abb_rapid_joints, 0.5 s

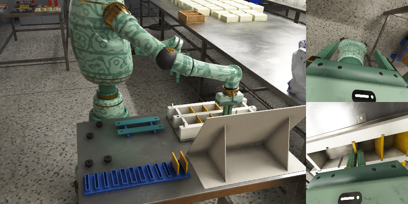R joints 55 56 -57 56 -134 91 59, 488 -536 858, 0 -1 -100, -100 0 0, 5. L joints 28 -6 -38 87 63 -139 93, 412 13 836, 0 0 -100, 0 -100 0, 110. Torso joints 378. Base. Camera -110 -1563 1545, 21 86 -47, 97 -24 1
T_ROB_R: MoveAbsJ [55.0,55.7,-57.4,55.8,-134.2,91.1,58.8], vmax, fine, tool0;
T_ROB_R: g_MoveTo 5.1;
T_ROB_L: MoveAbsJ [27.8,-6.0,-37.7,86.9,62.7,-138.7,93.3], vmax, fine, tool0;
T_ROB_L: g_MoveTo 110.0;
Set_torso [377.5];
Set_base [0.0,0.0,0.0];

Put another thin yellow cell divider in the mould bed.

T_ROB_R: MoveAbsJ [54.3,54.9,-57.2,54.5,-134.0,89.8,58.7], vmax, fine, tool0;
T_ROB_R: g_MoveTo 20.1;
T_ROB_L: MoveAbsJ [27.7,-6.0,-37.6,87.0,62.7,-138.8,93.3], vmax, fine, tool0;
